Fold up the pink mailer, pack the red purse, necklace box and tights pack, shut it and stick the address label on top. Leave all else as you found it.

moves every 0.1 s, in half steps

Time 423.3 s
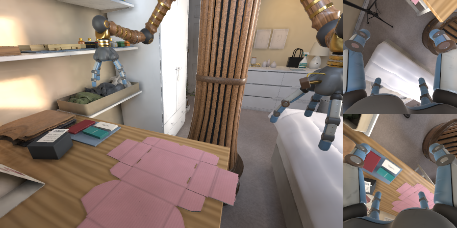C525 R415547482500600500587500451196t500390679i609500679m500609679r391500679e458488576 L616557359500600500413500549196t500610679i610500679m500390679r390500679e679491443

R502498501 L502498501
L502498501 B497503506
B490509521
B483516536
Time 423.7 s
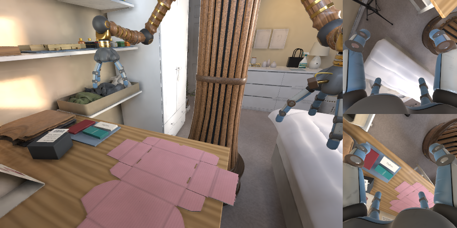C525 R419547476501600500589499455196t500390679i609500679m500609679r391500679e460488573 L626557362501600500411501545196t500610679i610500679m500390679r390500679e683491446

B480518541
B483516535
B491509519
hold
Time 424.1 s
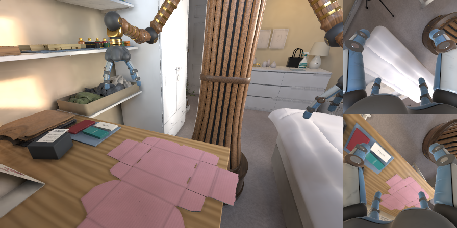C525 R436545466499600500593501462196t500390679i609500679m500609679r391500679e465488564 L651557369499600500407499537196t500610679i610500679m500390679r390500679e700491460

hold
hold
hold
hold
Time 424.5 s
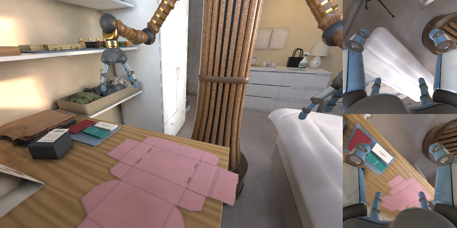C525 R432547465500600500593500462196t500390679i609500679m500609679r391500679e464488564 L647557368501600500407500538196t500610679i610500679m500390679r390500679e699491459

R510492506
hold
hold
hold
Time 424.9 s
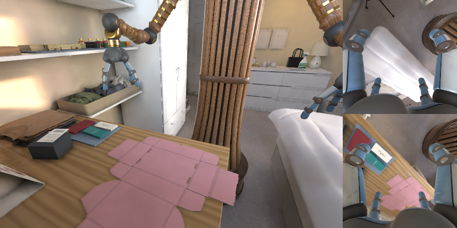C525 R433546465500600500593500462196t500390679i609500679m500609679r391500679e465488564 L649557369500600500407500538196t500610679i610500679m500390679r390500679e700491459

Lt500497500i498500499m500494497r502500499
Lt500491502i488500503m500486493r512500503
Lt500472508i482500505m500485493r518500505
Lt500472507i483500505m500485492r517500505
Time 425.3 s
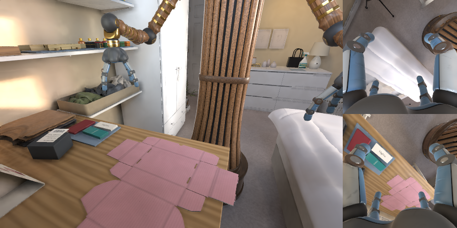C525 R433547465500600500593500462196t500390679i609500679m500609679r391500679e465488564 L648557369500600500407500538194t500590685i596500682m500376672r404500682e700491459

Lt500472505i487500504m500487492r513500504
Lt500471502i487500503m500490493r513500503
Lt500472500i487500503m500490493r513500503
Lt500475499i487500502m500493494r513500502
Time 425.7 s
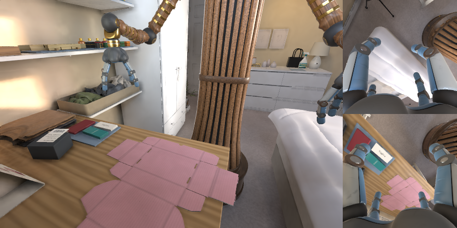C525 R433547465500600500593500462196t500390679i609500679m500609679r391500679e465488564 L648557368500600500407500538171t500553687i580500686m500363664r420500686e700491459

Lt500479499i487500502m500495496r513500502
Lt500482498i487500501r513500501
Lt500482497i487500501r513500501
Lt500481496i487500501r513500501
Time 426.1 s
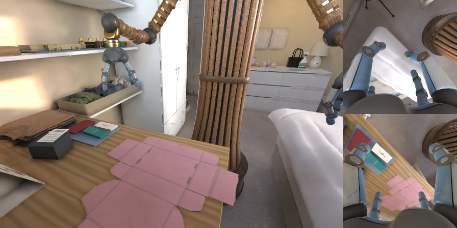C525 R433547465500600500593500462196t500390679i609500679m500609679r391500679e465488564 L648557369500600500407500538149t500529685i565500688m500360661r435500688e700491459

Lt500481495i488500501r512500501
Lt500484495i487500500r513500500
L503498503i486500499r514500499
L505498504i486500499r514500499
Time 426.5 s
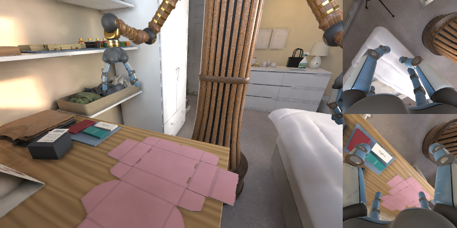C525 R433547465500600500593500462196t500390679i609500679m500609679r391500679e465488564 L648557369500600500407500538131t500510679i548500688m500360661r452500688e700491459

Li487500498r513500498
Li487500498r513500498
L500498503i487500498r513500498
Li488500498r512500498
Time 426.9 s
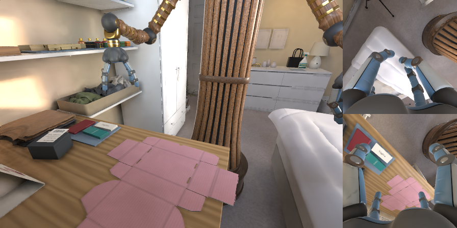C525 R433547465500600500593500462196t500390679i609500679m500609679r391500679e465488564 L648557369500600500407500538130t500509679i533500686m500360661r467500686e700491460

Rt500504500i493500501m500513493r507500501 Li488500497r512500497
Rt500507502i482500505m500515493r518500505 Li487500496r513500496
Rt500508502i482500505m500515492r518500505 Li487500496r513500496
Rt500508502i485500504m500514492r515500504 Li488500496r512500496
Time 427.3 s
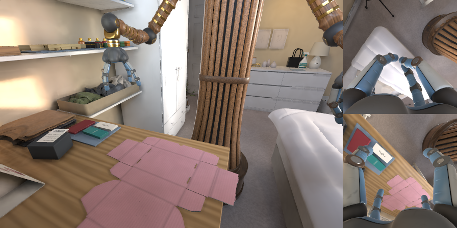C525 R433547465500600500593500462196t500398681i593500684m500625671r407500684e465488564 L648557369500600500407500538130t500509679i517500682m500360661r483500682e700491460

Ri486500503m500512492r514500503 Li491500497r509500497
Rt500505501i486500503m500512492r514500503
Rt500505500i487500502m500509493r513500502
Rt500505500i487500502r513500502 Li496500498r504500498
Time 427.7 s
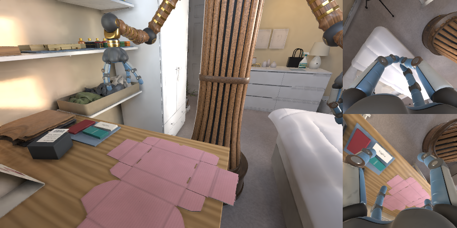C525 R433547465500600500593500462196t500406682i577500687m500639662r423500687e465488564 L648557369500600500407500538130t500509679i514500681m500360661r486500681e700491460

Rt500505500i487500502r513500502
Rt500506499i488500501r512500501
Rt500506500i487500501r513500501
Rt500507499i486500500r514500500
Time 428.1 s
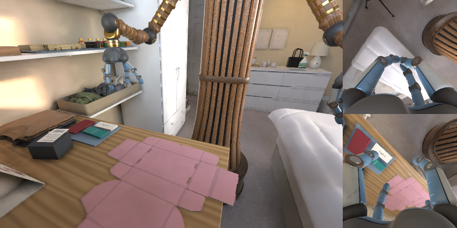C525 R433547465500600500593500462196t500413681i561500688m500640660r439500688e465488564 L648557369500600500407500538130t500509679i514500681m500360661r486500681e700491460

Rt500507499i487500500r513500500
Rt500507499i487500499r513500499
Rt500507498i487500499r513500499
R505498504t500506499i487500499r513500499
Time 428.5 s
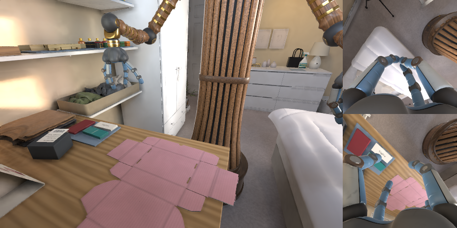C525 R433547465500600500593500462196t500423679i545500688m500640660r455500688e465488564 L648557369500600500407500538130t500509679i514500681m500360661r486500681e700491460

Ri488500498r512500498
Ri487500498r513500498
R500498503i487500498r513500498
Ri488500497r512500497
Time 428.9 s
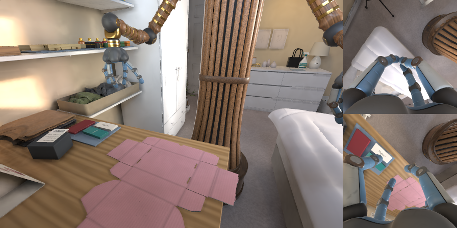C525 R433546466500600500593500462196t500425679i530500685m500640660r471500685e465488564 L648557369500600500407500538130t500509679i514500681m500360661r486500681e700491460

R500496497500502500500i487500496r513500496 L497498503500502500500
R494484471503508505500i487500496r513500496 L480494514503514500500
R485474444508516509500i488500496r512500496 L459488526506528500500
R481470431509518511500i490500497r510500497 L452486528507536498500
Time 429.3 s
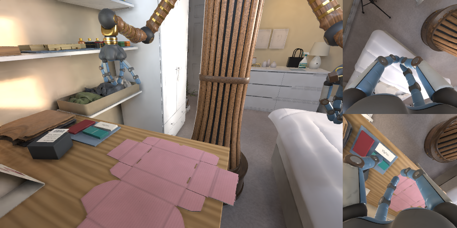C525 R431543458496600504589505455195t500425679i514500681m500640660r486500681e461487557 L643555373501600503414499550130t500509679i514500681m500360661r486500681e700490458

R482468426508518512500 L454486526508536499500e502484467
R485466426507518514500 L455484525507536501500e502482464
R485466429508520515500r501500499 L459484526507536501500
R486466427507520514500 L462482523508534499500
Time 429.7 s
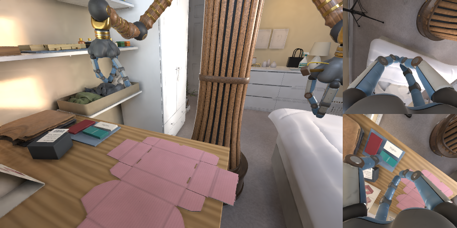C525 R426536441488598512580517443195t500425679i510500679m500640660r490500679e453481537 L633552378503600508431497572130t500509679i513500681m500360661r486500681e700487452

R487466426508518512500 L463482521508534499500
R487466426508518512500 L464482517508536499500e494478455
R489468424507518514500 L466484515507536501500e503464444
R490468423507518514500 L468482512507534501500e505454436
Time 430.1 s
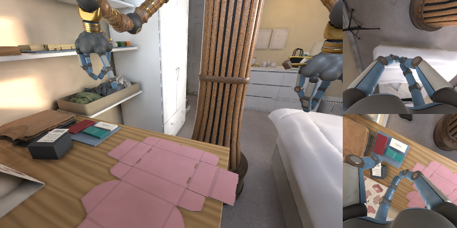C525 R423529424482596521570528434195t500425679i510500679m500640660r490500679e449473516 L625548381507599512452493588130t500509679i513500681m500360661r486500681e700482442

R493466423508518512500 L471480509508534499500e498458438
R491464421507518514500 L471480506508536499500e492454435
R493468425505518512500 L472482505509536502500e492448433
R497480455503510508500 L473480501507534501500e486454440
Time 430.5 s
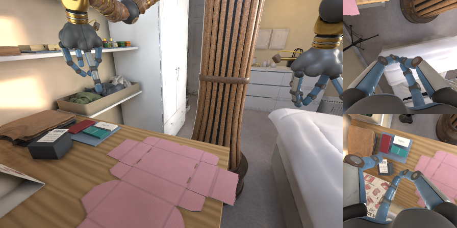C525 R421523409478593529558536427196t500425679i510500679m500640660r490500679e450461493 L619545382510598515475488596130t500509679i513500681m500360661r486500681e700471429

L473478498507534501500e475468449
L473478498508534499500e470474453
L471478496508534499500e467474453
L471478491507536501500e464470450
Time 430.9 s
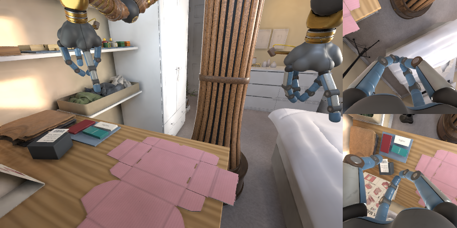C525 R421522408477593530557538427196t500425679i510500679m500640660r490500679e450460491 L613540381516597517504482598130t500509679i513500681m500360661r486500681e695465419

L472480486507536501500e465454443
L473482482506534500500e463444439
L471480478506534500500e458450445
L471480478508536499500e453464454
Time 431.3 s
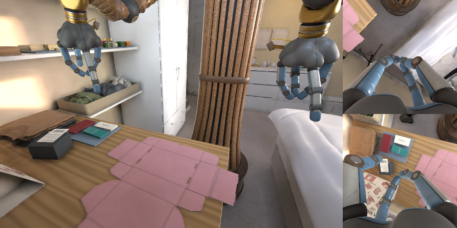C525 R421522407477593530557538427196t500425679i510500679m500640660r490500679e450460491 L607537377520596517527478594130t500509679i513500681m500360661r486500681e688454407

L470480477508536499500e450470460
L468480475506534500500
L467478471506534500500
L465480467506534500500
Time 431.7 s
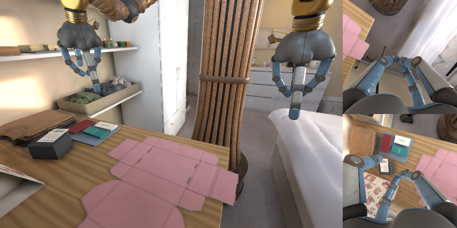C525 R421522408477593530557538427196t500425679i510500679m500640660r490500679e450460491 L600532371526595517550472582130t500509679i513500681m500360661r486500681e677448400

R502498501 L465482464506536500500
L463482463506536500500
L462482462506534500500
L459482459506534500500e429470473
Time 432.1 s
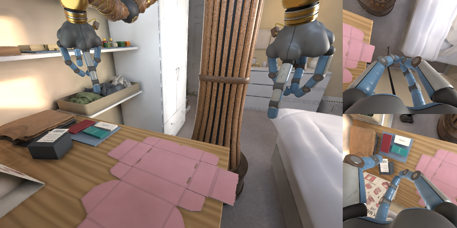C525 R421522407477593530557538427196t500425679i510500679m500640660r490500679e450460491 L591528361531594514572467561130t500509679i513500681m500360661r486500681e665442394

L456482456506536500500e424466474
L454480455506536500500e423470479
L451482455506534500500e419474483
L448484453506534500500e413476488
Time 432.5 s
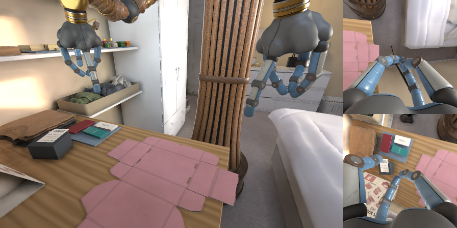C525 R421522408477593530557538427196t500425679i510500679m500640660r490500679e450460491 L580525350535593511585464538130t500509679i513500681m500360661r486500681e649436389

L447484451506536500500e409478492
L444484452504536501500e406478496
L446486456504534501500
L468490473502522501500
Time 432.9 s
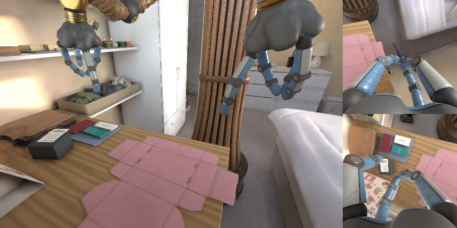C525 R420522407477593530557537427196t500425679i510500679m500640660r490500679e450460491 L568522340537593507592462513130t500509679i513500681m500360661r487500681e631431388

L491496492
hold
hold
hold
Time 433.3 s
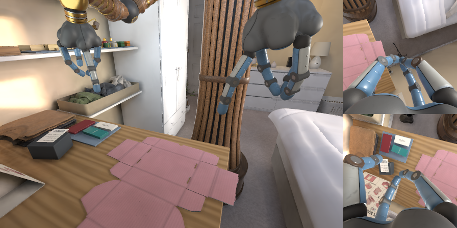C525 R421522408477593530557537427196t500425679i510500679m500640660r490500679e450460491 L567522339537593505592463512130t500509679i513500681m500360661r487500681e629430388

hold
L503500503
hold
hold
hold
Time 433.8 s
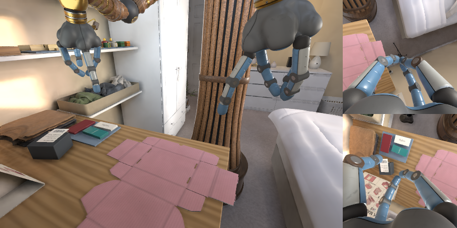C525 R420522408477593530557537427196t500425679i510500679m500640660r490500679e450460491 L567522339537593505592463513130t500509679i513500681m500360661r487500681e629430388

hold
R503500503 L504500501
R503506503e502502489 L503506503e485510503
R503514503e502512489 L503516503e485520503
R502524501e502522489 L503526503e485530503
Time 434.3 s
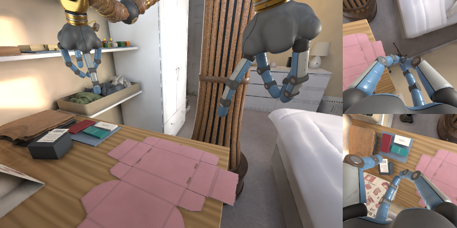C525 R420524408477593530557537427196t500425679i510500679m500640660r490500679e450462491 L568524339537593505592463513130t500509679i513500681m500360661r487500681e629432388

R502532501e502530489 L503534503e485536503
R504540501e504536490 L503542503e485544503
R504548501e506540490 L503548503e483548504
R503548503e506540490 L503548503e482550506
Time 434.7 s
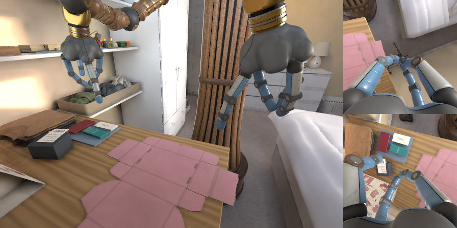C525 R420534408477593530557537427196t500425679i510500679m500640660r490500679e450471491 L568533340537593505592463513130t500509679i513500681m500360661r487500681e629441388

R503542503e505538488 L503542503e483546504
R503538503e504536490 L504538501e485542503
R503534503e502534489 L504534501e486540501
R503534503e502534489 L503536503e485542503
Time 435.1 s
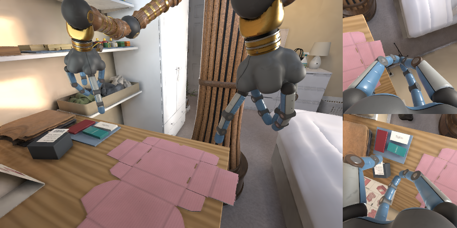C525 R420543408477593530557537427196t500425679i510500679m500640660r490500679e450480491 L568543339537593505592462513130t500509679i513500681m500360661r487500681e629450388

R504534501e502534489 L502536501e485542503
R503538500e505536488 L502540501e485544503
R502538501e504536490 L503538503e486542501
R503540503e504536490 L503540503e487544502
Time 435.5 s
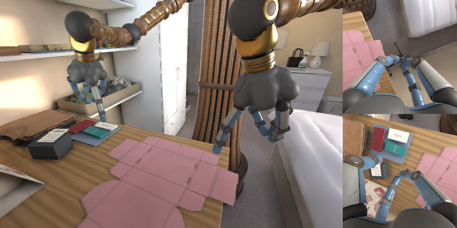C525 R420552408477593530557537427196t500425679i510500679m500640660r490500679e450488491 L567552340537593505592463513130t500509679i513500681m500360661r487500681e629459388

R503538503e504536490 L504538501e487542502
R503536503e504536490 L503536503e486542501
R503536503e504536490 L503538503e485542503
R502536501e504534490 L503538503e485542503
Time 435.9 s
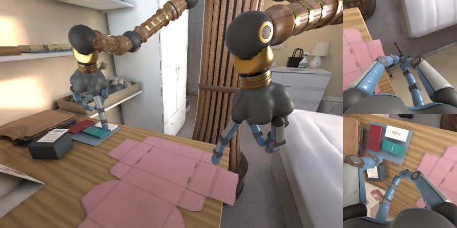C525 R420560408477593530557537427196t500425679i510500679m500640660r490500679e450497491 L568560339537593505592463513130t500509679i513500681m500360661r487500681e629468388

R503534500e504534490 L503536503e487540502
R504536501e504536490 L502536501e487542502
R503538503e504536490 L504538501e486544504
R502538501e504534490 L503538503e486542504
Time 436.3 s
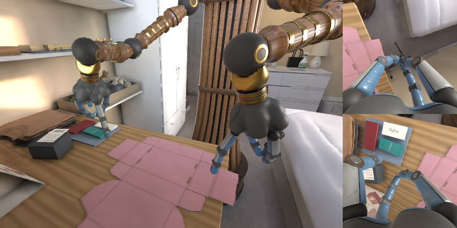C525 R420569408477593530557537427196t500425679i510500679m500640660r490500679e450506491 L568569339537593505592463513130t500509679i513500681m500360661r487500681e629476388

R502534501e504534490 L503536503e486540501
R503536503e502536491 L502536501e486542501
R503538503e502538491 L502538501e487544502
R503540503e504538490 L503542503e486546504
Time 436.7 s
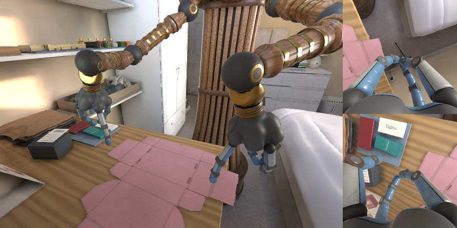C525 R420578408477593530557537427196t500425679i510500679m500640660r490500679e450515491 L567577339537593505592463513130t500509679i513500681m500360661r487500681e629485388

R502536501e504536490 L503538503e487542502
R503532500e501534490 L504532501e489538501
R504524501e499532492 L504524501e490534499
R503514503e502520491 L503516503e489526501
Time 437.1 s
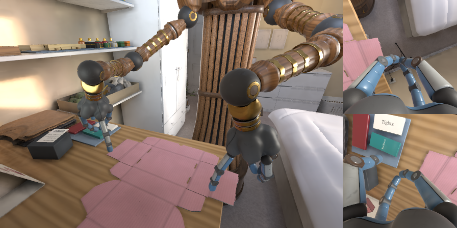C525 R421585408477593530557537427196t500425679i510500679m500640660r490500679e450523491 L568585339537593505592462513130t500509679i513500681m500360661r487500681e629493388

R502504501e504506493
hold
hold
L502502501
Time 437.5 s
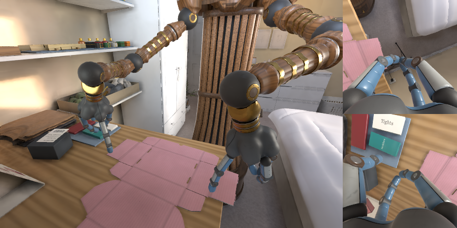C525 R420586408477593529557537427196t500425679i510500679m500640660r490500679e450524491 L568586339537593505592463513130t500509679i513500681m500360661r487500681e629494388

L502502501
R502500501 L502502501
R503524503 L503524503
R503554505 L502556504
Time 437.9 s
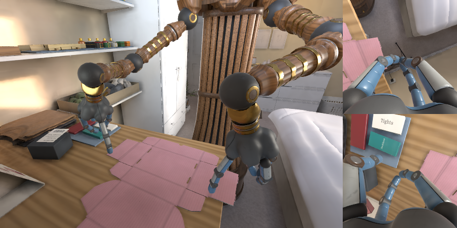C525 R420588408477593530557537427196t500425679i510500679m500640660r490500679e450525491 L568588339537593505592463513130t500509679i513500681m500360661r487500681e629496388

R505562504 L502562504
R503548503499500502500 L503550503498498499500
R503534503 L503536503
R505530504 L503532505e477516509
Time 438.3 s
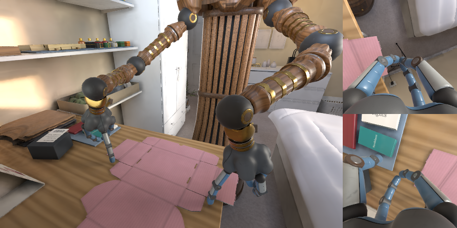C525 R421600408477593530557538427196t500425679i510500679m500640660r490500679e453528491 L567600340538592506591462514130t500509679i513500681m500360661r487500681e625502391

R511518518 L513518519e506508502
R520506535 L524508542m500501501e537508497
R525502548m501498501 L531504556501502498500m501504502
R525502551m502498501 L531502559m502505503
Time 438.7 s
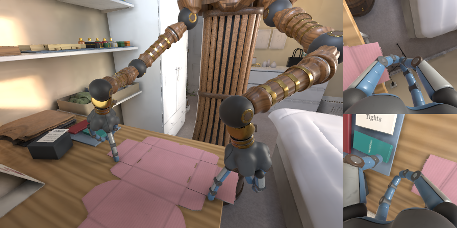C525 R424602414477593528557536426196t500425679i510500679m499641660r490500679e453534498 L571602347536593504592464514132t500509679i513500681m499358659r487500681e634503390

R526502549m503497501 L530502557m503505503
R525500551m504498501e500518534 L531504559m504504502
R525502551e500516534 L531502559m504503501
R525502551m503502498 L531502559m503501500e529506504
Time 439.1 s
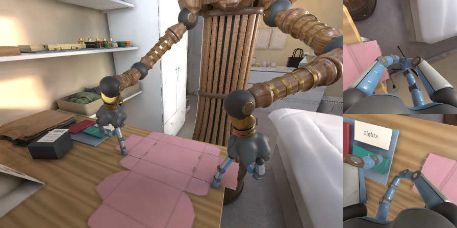C525 R429602424477593527557536426193t500425679i510500679m501638661r490500679e454539509 L577602359535594504593465514127t500509679i513500681m501363662r487500681e646506391

R526502549m501504498 L531504559m501498499e526506504
R526500549m499504497e498510530 L531504559m499495497e524508505
R526500549m497504497e487498531 L531502559m498495497e523510507
R523500549m497501499e480490533 L531500559m498496497e522510506
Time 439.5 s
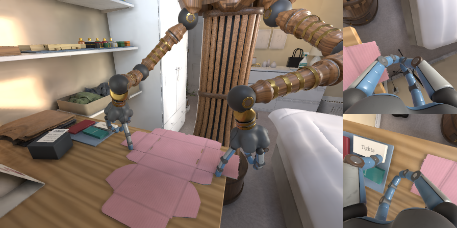C525 R434602434477593528557536426196t500425679i510500679m499641660r490500679e453543519 L583602371535594504592465514132t500509679i513500681m500358659r487500681e656507392

R523500549m498500500e480488533 L531500559m499498499e523510507
R523500549m501499501e480486533 L528502559m501501501e522510508
R523500549m505497502e478482531 L528502559m504505503e522510508
R525500548m508495503e478480529 L530500557m506505503e522510508
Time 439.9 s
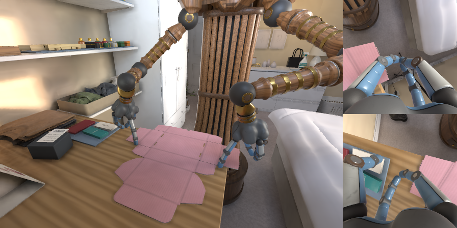C525 R439602444477593528557536426196t500425679i510500679m498642659r490500679e449540529 L589602383536593504592464514133t500509679i513500681m499357658r487500681e664509394

R518500534m509494503e484484515 L521500540m507505503
Rm508494503 L511502518m505505503
Rm503496502 Lm501505502
Rm497500500 Lm498504502
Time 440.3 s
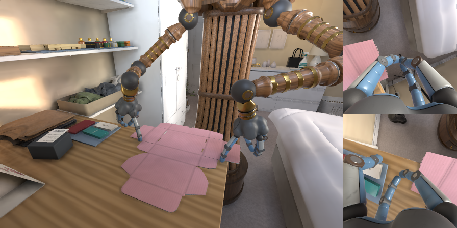C525 R441602448477593528557536426192t500425679i510500679m506637662r490500679e447539532 L591602387535593505592464514129t500509679i513500681m504361661r487500681e667509395

R502500501m491503499 Lm494503501
R501476490503500500500m490504498e474466475 L505482504m492499499
R498444472498500499500m490504497e445424460 L502456504m491496498e486466483
R503438447492500493500m497502498e440408453 L495454515501504496500m498495497e480446475
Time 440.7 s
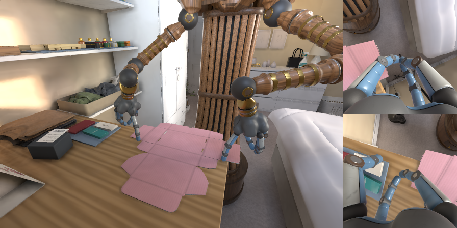C525 R441597445478594527558535426196t500425679i510500679m495641660r490500679e441531530 L591598388536593505592463513128t500509679i513500681m495362661r487500681e667506394

R512456428483500486500m503500500e450412451 L492468533500508497500m503498499e479460479
R518472415477500480500m506500500e461420453 L489482546500510497500m505500500e479486490
R520478409474500478500m504500500e482452460 L488490553501510498500m504500500e477502496
R523480406471500478500e502490467 L487494558501510498500e473500495
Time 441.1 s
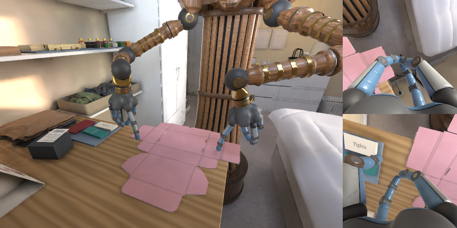C525 R444590427490599514561517422196t500425679i510500679m499640660r490500679e433516521 L589593397538593502592462507130t500509679i513500681m499359660r487500681e663501391

R523482406471500478500m501500500e512512474 L487498560501512498500e462478486
R520484406471498478500 L486496559501512498500e459474486
R519486408470498477500e527534475 L486496559501512498500e464492493
R518486409470500477500 L487496558501510498500e467506498
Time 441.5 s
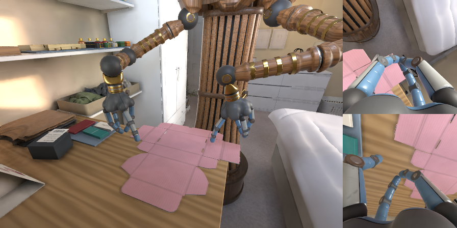C525 R449588406506600494562491422196t500425679i510500679m500640660r490500679e437519515 L585592409539592499592461498130t500509679i513500681m500360660r487500681e656498389

R518486412471500478500 L487496558501510498500
R516486411470500479500 L486496559500512500500
R518488412470500479500 L485498561500512500500
R516488414470500479500 L484496558501512498500e447490494
